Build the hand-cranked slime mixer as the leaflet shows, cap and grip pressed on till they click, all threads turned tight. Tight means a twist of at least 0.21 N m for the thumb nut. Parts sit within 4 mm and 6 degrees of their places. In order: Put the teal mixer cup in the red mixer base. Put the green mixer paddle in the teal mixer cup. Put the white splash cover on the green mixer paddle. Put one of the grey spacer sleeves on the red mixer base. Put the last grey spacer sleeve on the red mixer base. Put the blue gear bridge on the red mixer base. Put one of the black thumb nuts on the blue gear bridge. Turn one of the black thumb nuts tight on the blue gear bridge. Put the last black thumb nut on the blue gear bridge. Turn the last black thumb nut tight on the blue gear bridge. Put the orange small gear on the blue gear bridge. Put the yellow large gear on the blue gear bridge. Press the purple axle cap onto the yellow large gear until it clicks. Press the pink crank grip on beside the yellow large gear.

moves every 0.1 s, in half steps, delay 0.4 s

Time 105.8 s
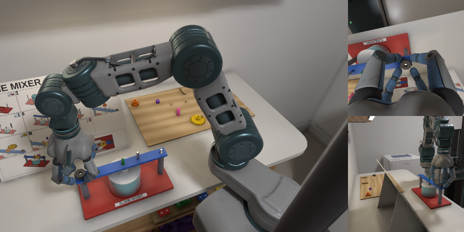C541 R450645358500600500410500544038t500472658i528500657m500529658r471500658e519558365

R502498501500394500500
R500498500500394500500
R500500500500392500500
R502500501500392500500
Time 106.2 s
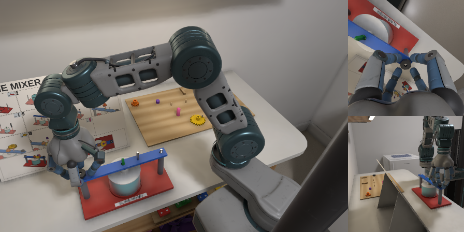C541 R450645358500600500405500468038t500472658i528500657m500529658r471500658e519559366

R502500501500392500500
R500500500500392500500e501510506
R500500500500392500500
R500500500500392500500
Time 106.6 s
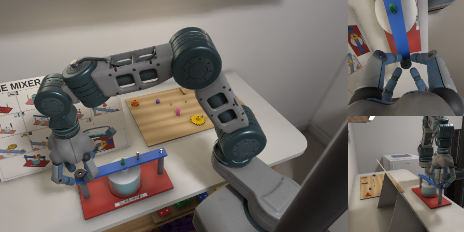C541 R450645358500600500456500410038t500472658i528500657m500529658r471500658e519559367

R501500498500392500500
R500500500500394500500
R502500501499410502500t500505500i495500500m500494500r506500500
R500500500500448500500
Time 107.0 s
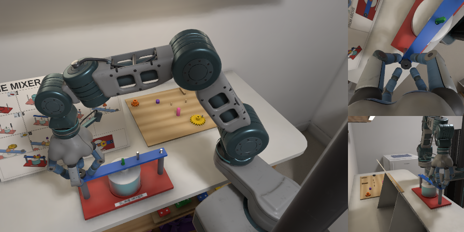C541 R451645359500600500532500405038t500472658i528500657m500529658r471500658e519561368

R500502500t500506500i495500500m500494500r506500500
Rt500505500i495500500m500494500r506500500
R500500500499518502500t500503499i497500499m500496498r504500498
R500500500499558502500t500508496i487500494m500486493r514500493
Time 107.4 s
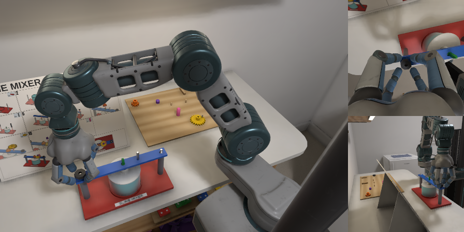C541 R451645359500600500588500452035t500473658i527500657m500528658r473500658e520562368

R500500500500594500500t500514492i479500488m500478487r522500488
R500500500500608500500t500512494i481500490m500480490r519500490
R500498500500610500500t500512494i481500490m500480490r519500490
R500498500500610500500t500513493i479500489m500478488r521500488
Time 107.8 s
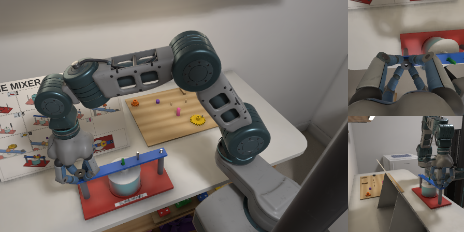C541 R450645358500600500589500455025t500478658i523500658m500522658r478500658e519562368

R500498500500610500500
R500498500500610500500
R500498500500610500500t500514493i478500488m500476487r522500488e497502501
R500498500500610500500i477500487r523500487
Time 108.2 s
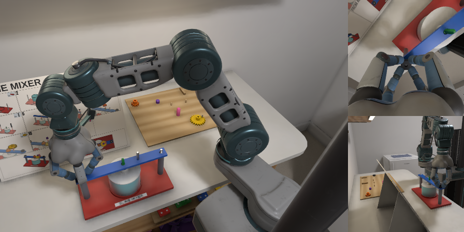C541 R450646359500600500537500407022t500480657i521500657m500521657r480500657e519561368

R500498500500610500500t500515493
R500498500500610500500
R500498500500610500500
R500498500500610500500
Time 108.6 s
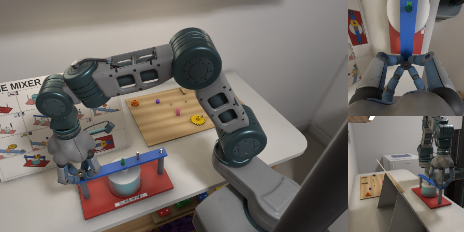C541 R450646359500600500459500409022t500480656i521500657m500521657r480500657e519560367

R500498500500608500500
R500498500500608500500
R500498500500610500500
R498498499500610500500
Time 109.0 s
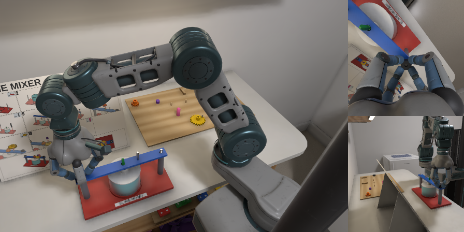C541 R451646359500600500406500466022t500480657i521500657m500520657r480500657e519559367

R498498499499610502500
R500498500499610502500
R500498500500610500500
R498498499500610500500
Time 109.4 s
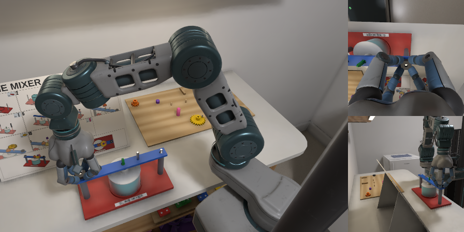C541 R451646359500600500410500543022t500480657i521500657m500520657r480500657e519558366

R500498500500610500500
R500498500500610500500e501498498
R500498500500610500500
R500498500502610501500t500514493i478500488m500477487r522500488
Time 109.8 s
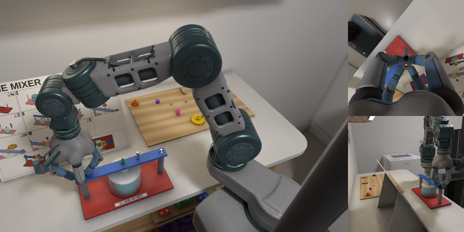C541 R451646359500600500468500595022t500480657i521500656m500520657r480500657e519557364

R500498500502610501500
R500498500500610500500
R500498500500592500500
R500498500500552500500
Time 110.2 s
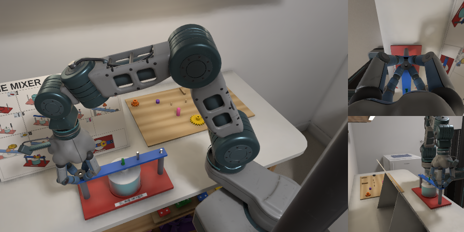C541 R451646358500600500546500589022t500480657i521500656m500520657r480500657e518557364

hold
hold
hold
hold
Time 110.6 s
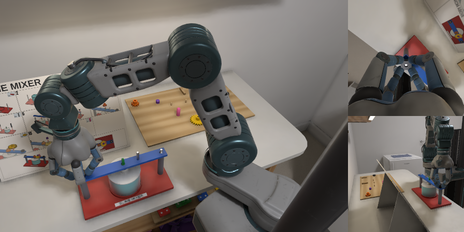C541 R451646358500600500594500533022t500480657i521500657m500521657r480500657e518555362

hold
R500496500
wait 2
Rt500509496i486500493m500486493r514500493
Rt500501499i498500499m500497499r502500499
R500494500t500498500i502500500m500502500r498500500
Rt500496500i504500500m500503500r496500500
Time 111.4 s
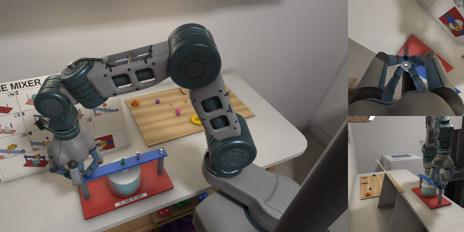C541 R451646358500600500597500526022t500480657i521500657m500521657r480500657e518555362

Rt500495500i505500500m500505500r494500500
R502500501t500495500i505500500m500506499r494500500
Rm500504500r496500500
hold
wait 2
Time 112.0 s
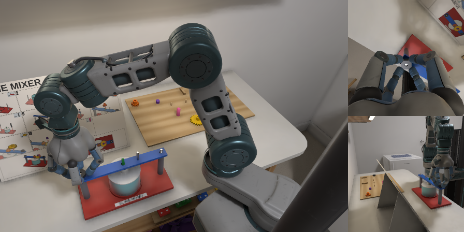C541 R450645358500600500597500526030t500475657i525500657m500525657r476500657e518555362

R500500500500484500500t500499501
R500498500500444500500
R500498500500410500500
R500498500500394500500
R500500500500392500500
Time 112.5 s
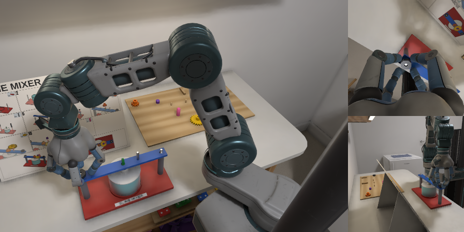C541 R451645359500600500597500526037t500472657i528500657m500529657r472500657e518555362

R500500500500392500500
R500500500500392500500
R502498501500392500500
R502498501500392500500
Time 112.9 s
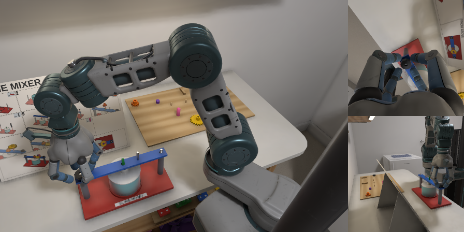C541 R450645358500600500568500573038t500471658i528500657m500529657r472500657e518556362

R500498500500392500500
R500500500498394499500e501510513
R500500500498394499500
R502500501500392500500
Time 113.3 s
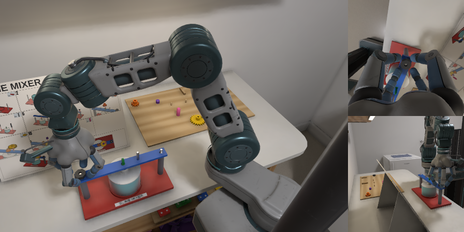C541 R450645359500600501496499600038t500471658i528500657m500529657r472500657e519556364

R500500500500392500500
R500500500500392500500
R500500500500392500500
R500500500500392500500
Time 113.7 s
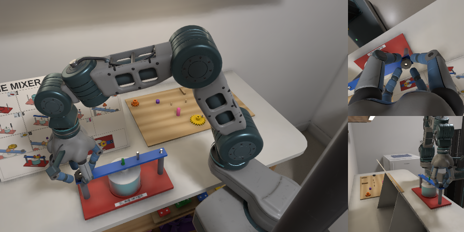C541 R451645359500600500427500568038t500471658i528500657m500529657r472500657e519558366

R500500500500394500500
R500500500500394500500
R500500500500392500500
R501500498500392500500
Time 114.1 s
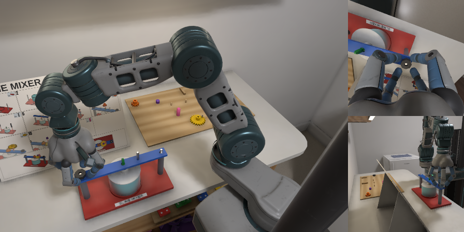C541 R451645359500600500400500496038t500471658i528500657m500529657r472500657e519559366

R500500500500392500500
R502500501502392501500
R500500500502392501500
R500500500500394500500
